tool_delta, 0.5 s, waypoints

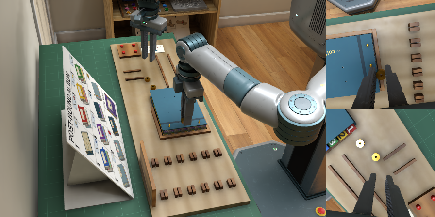R -31 820 1224, 0 100 0, -85 0 52, 20. L 95 825 890, 1 100 0, 23 0 -97, 19. Base. Camera 924, 2 66 75, 100 -3 0

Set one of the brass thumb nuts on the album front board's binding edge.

R500500500 L468481491500500365482 B500500500
